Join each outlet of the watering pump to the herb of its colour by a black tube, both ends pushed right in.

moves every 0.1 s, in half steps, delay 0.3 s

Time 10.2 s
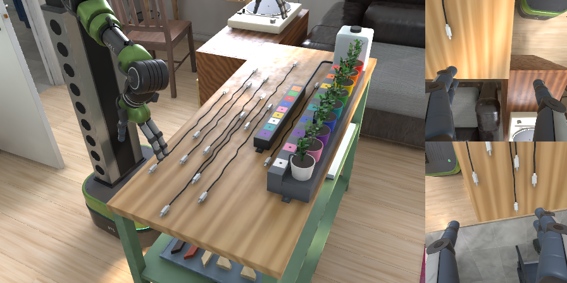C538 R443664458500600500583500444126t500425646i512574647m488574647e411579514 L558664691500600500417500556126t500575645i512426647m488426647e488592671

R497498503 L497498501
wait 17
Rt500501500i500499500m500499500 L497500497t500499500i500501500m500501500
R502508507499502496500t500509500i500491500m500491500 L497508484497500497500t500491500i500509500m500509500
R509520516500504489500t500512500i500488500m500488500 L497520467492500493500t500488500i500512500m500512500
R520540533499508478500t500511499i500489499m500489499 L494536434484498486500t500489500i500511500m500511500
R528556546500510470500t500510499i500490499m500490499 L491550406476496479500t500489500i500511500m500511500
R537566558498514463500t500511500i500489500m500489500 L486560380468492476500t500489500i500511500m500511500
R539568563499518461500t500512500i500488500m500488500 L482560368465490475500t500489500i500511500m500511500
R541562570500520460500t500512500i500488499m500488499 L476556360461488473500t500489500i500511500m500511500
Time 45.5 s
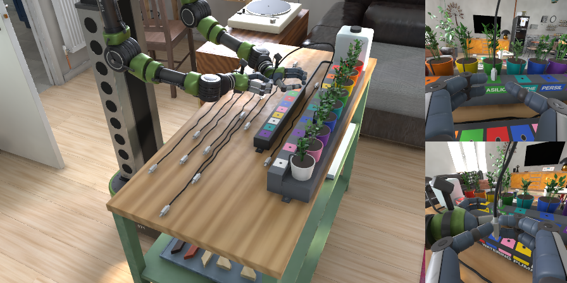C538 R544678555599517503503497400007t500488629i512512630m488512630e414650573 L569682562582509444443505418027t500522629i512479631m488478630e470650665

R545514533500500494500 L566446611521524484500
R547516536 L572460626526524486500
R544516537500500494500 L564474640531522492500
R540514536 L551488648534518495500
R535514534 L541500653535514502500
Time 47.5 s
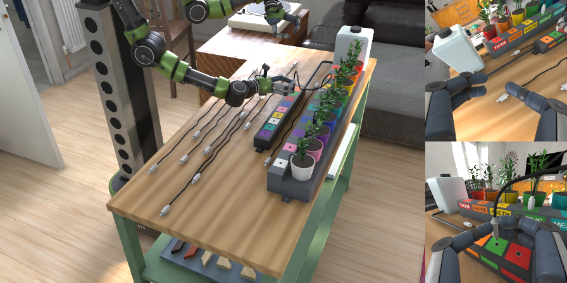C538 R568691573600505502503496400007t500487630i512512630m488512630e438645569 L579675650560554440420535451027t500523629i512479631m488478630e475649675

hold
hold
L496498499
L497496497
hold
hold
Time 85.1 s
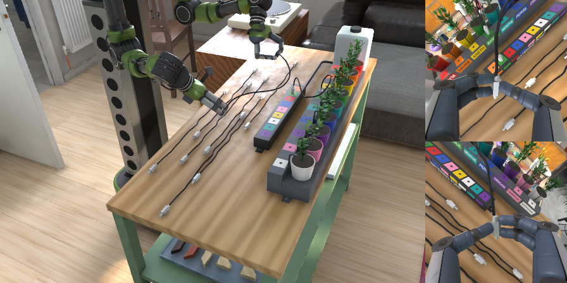C538 R503674513576563483517455413007t500488629i512512631m488512631e420650581 L556675602548566442412539472007t500512629i512488631m488488630e472650683

R497500497 B500526499
B500519500
B500511500
hold
Rt500506497i500490492
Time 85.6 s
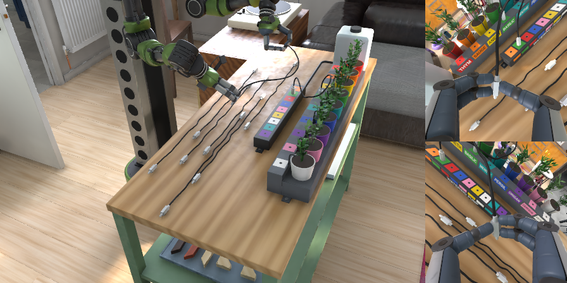C538 R512674529576563482517455413007t500488629i512512631m488512631e429650595 L565675617548566442412539473007t500512629i512488631m488488630e481650697

hold
hold
hold
hold
hold
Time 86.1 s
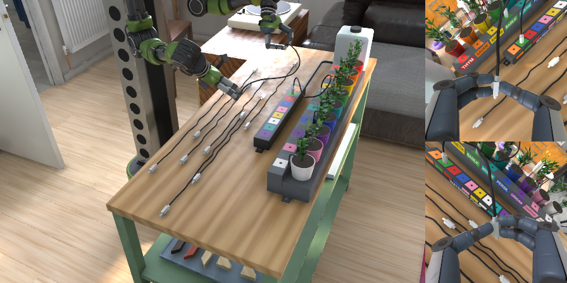C538 R513675529576562483517455412007t500488629i512512630m488511631e429650596 L565675618548566442412539473007t500512629i512488631m488488630e481650698

hold
hold
R513498511502500494500 L498498489492502499500
R534498525503500486500 L499496474479502499500
R563498550507502475500 L500492453461502497500
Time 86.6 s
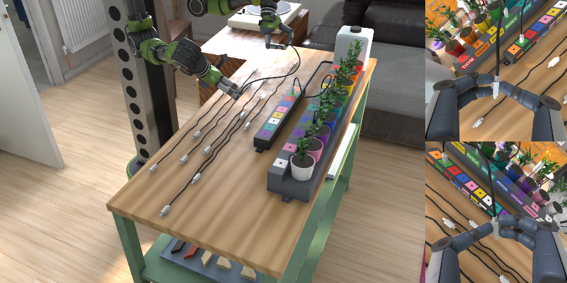C538 R513675530576563483517455412007t500487629i512512630m488511631e429650596 L565675619548566442412539473007t500512629i512488631m488488630e481650698

R587496572512504466500 L505486438444500495500
R600492589517506459500 L516480438434492495500
R603492599523508455500 L528478446428482493500
R596492605527512454500 L543482469428470493500
R586494605533516456500 L555490494432458495500
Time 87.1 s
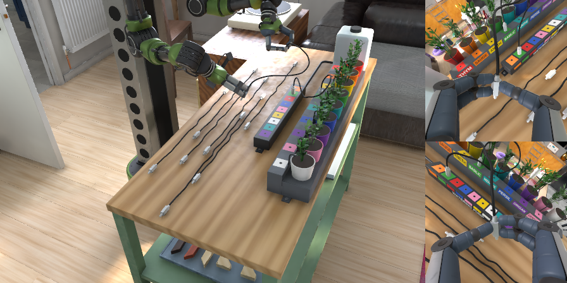C538 R523674537583553484510457410007t500487629i512512630m488511631e427650600 L566673610548552429413535466007t500512629i512488631m488488630e480650699

R570498602537520462500 L570508525441448498500
R555506594539524467500 L578524549449440501500
R546516580538522471500 L583544564463436504500
R540528565535520474500 L588556563473440505500
R547540540525514477500 L596552534482454502500
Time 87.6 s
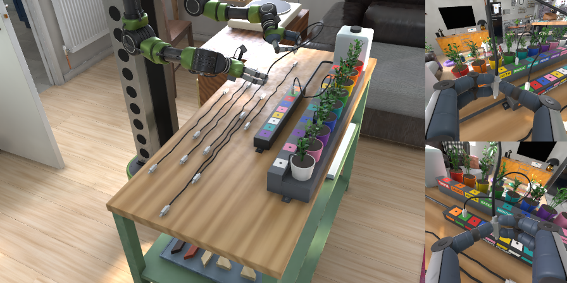C538 R541673557594531484491475403007t500487629i512512630m488511631e421650606 L576670606567516427425515435007t500512629i512488631m488488630e477650701

R557550518514508478500 L604542499488470498500
R566556498504504478500 L612528466493484495500
R566558488499502478500 L612520449496494494500
R559556483497502480500 L604512446496498492500
R546552485496502482500 L588508451
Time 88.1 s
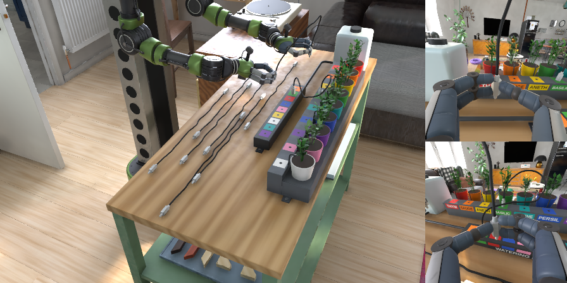C538 R551679567596519478479496402007t500487629i512512630m488511631e423650604 L595679614587506450450502413007t500512629i512488631m488488630e486650696

R531542490495502485500 L564504464498500495500
R517530493495502490500 L543500475
L522498487499500497500
R503506499
hold
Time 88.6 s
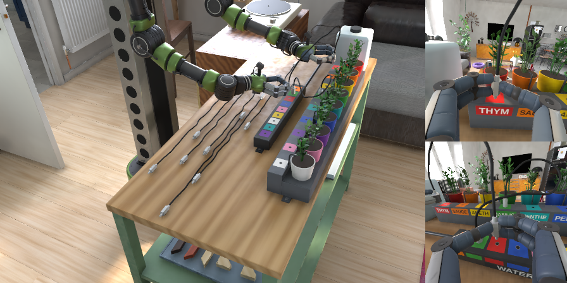C538 R562689565597506477477497403007t500487629i512512630m488511631e435650598 L614682605588501452452502412007t500512629i512488631m488488630e505646685

L500498500
Lt500494498i500509494
hold
hold
hold
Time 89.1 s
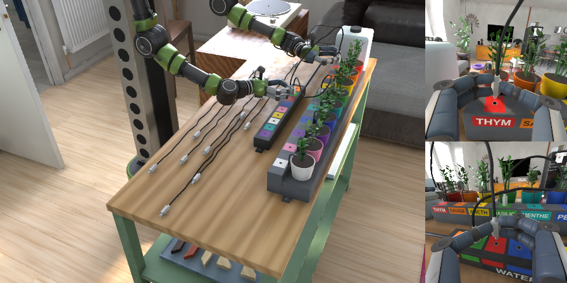C538 R563691564597505476476497403007t500487629i512512630m488511631e436649597 L616682604588500452452502412007t500512629i512488631m488488630e507646684

R499504504 L497506501
R499512504 L497512501
R499516504 L497516501
R499516502 L497516501
R499514502 L497514501
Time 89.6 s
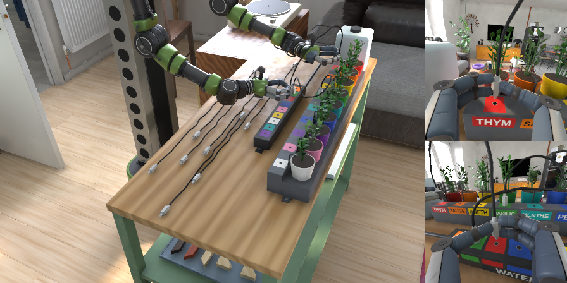C538 R563691564597505476476497403007t500487629i512512630m488511631e436649597 L616682604588500452452502412007t500513630i512488631m488488630e507646684

R497512501 L497514501
R497512501 L497512501
R496512501t500508497i500491494 L497512501
hold
hold
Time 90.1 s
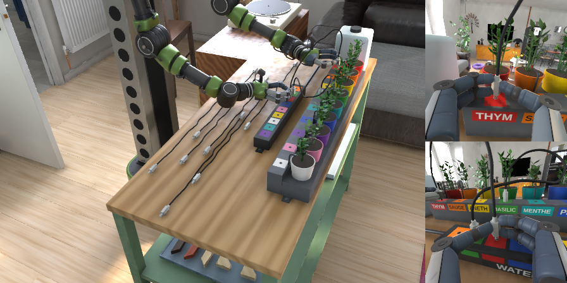C538 R563694565597504476476497403007t500487629i512512630m488511631e438649596 L616685604588500452452502412007t500513630i512488631m488488630e509645683

hold
hold
hold
hold
hold
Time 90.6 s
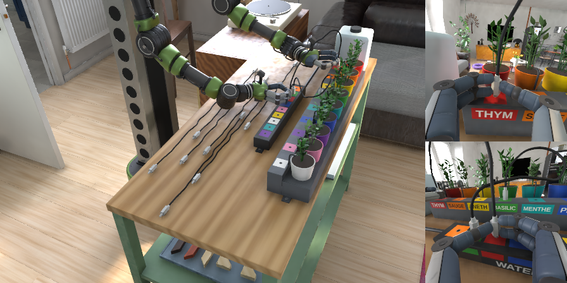C538 R563695565597504476476497403007t500487630i512512630m488511631e439649596 L616686604588500452452502412007t500513630i512489631m488488630e509645683

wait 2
R499502502502500501500t500514491i500487492m500489494 L497504501503500503500t500487492i500512491m500510494
R499502502501500503500t500521484i500482488m500484490 L498504499505500504500t500481485i500518487m500515490
R499504502502500505500t500522483i500481487m500483489 L498506499507498505500t500480484i500519486m500516489
R499508502t500520485i500480486m500482488 L497508501508498503500t500481487i500520486m500517489
R497514503t500517489i500479485 L495514502t500484491i500520485m500518488
